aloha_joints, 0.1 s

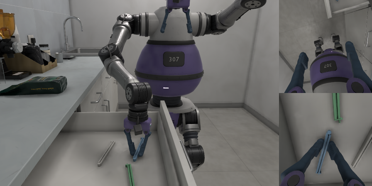R joints 63 13 -70 40 -121 74 42, 653 -204 17, 10 -3 -99, -26 -96 0, 11. L joints 110 7 -80 93 -69 100 -89, 375 -36 415, -1 -1 -100, 1 -100 1, 100. Torso joints 238. Camera 1266 -204 431, -95 1 -31, 2 100 0
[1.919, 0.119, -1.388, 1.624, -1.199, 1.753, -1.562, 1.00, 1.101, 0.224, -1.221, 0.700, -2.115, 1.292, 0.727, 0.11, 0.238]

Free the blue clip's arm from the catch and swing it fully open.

[1.824, 0.210, -1.364, 1.608, -1.167, 1.675, -1.530, 0.86, 1.131, 0.271, -1.217, 0.800, -2.100, 1.355, 0.734, 0.00, 0.238]
